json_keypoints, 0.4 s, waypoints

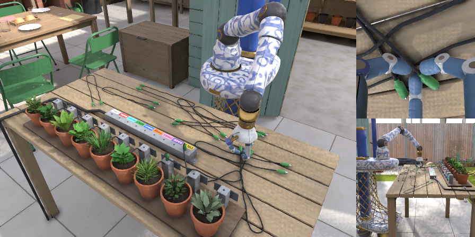R 461 308 -1, 0 1 -100, -71 -70 -1, 11, tips 0 -14 132, 12 7 132, -11 6 132. Base. Camera 1224 580 736, -64 -49 -58, -60 80 -1
{"arm": {"points": [460.0, 307.0, 119.0, 471.6, 319.5, -0.8, 449.4, 297.5, -1.2], "thumb": [0.0, -13.8, 132.5], "index": [12.3, 7.4, 132.2], "middle": [-11.1, 6.3, 132.3]}, "base": [0.0, 0.0, 0.000]}

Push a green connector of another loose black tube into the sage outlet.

{"arm": {"points": [460.0, 307.0, 116.3, 470.7, 318.8, -3.5, 449.7, 297.9, -3.8], "thumb": [0.0, -7.6, 133.2], "index": [13.0, 7.3, 132.2], "middle": [-12.6, 7.6, 132.4]}, "base": [-0.1, 0.1, 0.000]}
